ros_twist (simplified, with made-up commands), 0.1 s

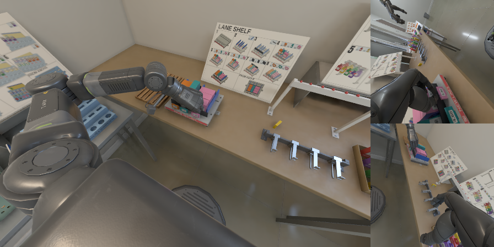R 294 -403 209, 0 1 -100, 71 70 1, 79, tips 15 0 124, 24 94 126, 6 94 125, -10 40 66, -21 39 60. L 412 185 88, 46 0 -89, 1 100 1, 0, tips 15 -38 122, 17 -53 123, 6 -43 73, -10 -40 65, -22 -39 59. Base. Head 29 52. Camera 84 36 499, 49 30 -82, 49 -87 -3

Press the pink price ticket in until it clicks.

right_twist: {linear: {x: 0.000, y: 0.000, z: 0.000}, angular: {x: 0.00, y: 0.00, z: 0.00}}
right_gripper: {position: 0.079}
right_thumb: {thumb_x: 0.000, thumb_y: 0.000, thumb_z: 0.000}
right_index: {index_x: 0.000, index_y: 0.000, index_z: 0.000}
right_middle: {middle_x: 0.000, middle_y: 0.000, middle_z: 0.000}
right_ring: {ring_x: 0.000, ring_y: 0.000, ring_z: 0.000}
right_little: {little_x: 0.000, little_y: 0.000, little_z: 0.000}
left_twist: {linear: {x: 0.001, y: -0.004, z: 0.001}, angular: {x: 0.00, y: 0.00, z: 0.00}}
left_gripper: {position: 0.005}
left_thumb: {thumb_x: 0.000, thumb_y: 0.000, thumb_z: 0.000}
left_index: {index_x: 0.000, index_y: 0.000, index_z: 0.000}
left_middle: {middle_x: 0.000, middle_y: 0.000, middle_z: 0.000}
left_ring: {ring_x: 0.000, ring_y: 0.000, ring_z: 0.000}
left_little: {little_x: 0.000, little_y: 0.000, little_z: 0.000}
cmd_vel: {linear: {x: 0.000, y: 0.000}, angular: {z: 0.00}}
head: {pan: 0.00, tilt: 0.00}
